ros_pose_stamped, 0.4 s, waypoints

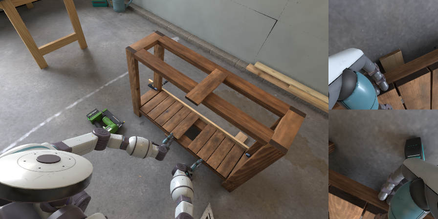R 990 -252 150, 98 -20 -1, -1 -2 -100, 30, tips 22 32 153, 30 83 155, 6 83 155. L 989 60 182, 98 21 1, 0 -1 100, 30, tips 22 -33 153, 30 -83 154, 6 -83 154. Base. Camera 337 -342 1585, 47 36 -80, 67 -74 6
right_pose: {position: {x: 0.9897, y: -0.2517, z: 0.1502}, orientation: {x: -0.454, y: 0.545, z: -0.550, w: 0.441}}
right_gripper: {position: 0.0304}
right_thumb: {thumb_x: 0.0216, thumb_y: 0.0324, thumb_z: 0.1528}
right_index: {index_x: 0.0296, index_y: 0.0832, index_z: 0.1547}
right_middle: {middle_x: 0.0058, middle_y: 0.0832, middle_z: 0.1545}
left_pose: {position: {x: 0.9889, y: 0.0603, z: 0.1817}, orientation: {x: 0.447, y: 0.545, z: 0.554, w: 0.443}}
left_gripper: {position: 0.0300}
left_thumb: {thumb_x: 0.0215, thumb_y: -0.0328, thumb_z: 0.1532}
left_index: {index_x: 0.0302, index_y: -0.0829, index_z: 0.1542}
left_middle: {middle_x: 0.0056, middle_y: -0.0835, middle_z: 0.1544}
base: {forward: 0.0000, left: 0.0000, turn_left: 0.000}

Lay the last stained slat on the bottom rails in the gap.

right_pose: {position: {x: 0.9889, y: -0.2519, z: 0.1510}, orientation: {x: -0.452, y: 0.545, z: -0.552, w: 0.441}}
right_gripper: {position: 0.0323}
right_thumb: {thumb_x: 0.0216, thumb_y: 0.0310, thumb_z: 0.1528}
right_index: {index_x: 0.0296, index_y: 0.0847, index_z: 0.1547}
right_middle: {middle_x: 0.0057, middle_y: 0.0863, middle_z: 0.1554}
left_pose: {position: {x: 0.9828, y: 0.0609, z: 0.1814}, orientation: {x: 0.446, y: 0.545, z: 0.555, w: 0.442}}
left_gripper: {position: 0.0298}
left_thumb: {thumb_x: 0.0214, thumb_y: -0.0330, thumb_z: 0.1531}
left_middle: {middle_x: 0.0055, middle_y: -0.0834, middle_z: 0.1540}
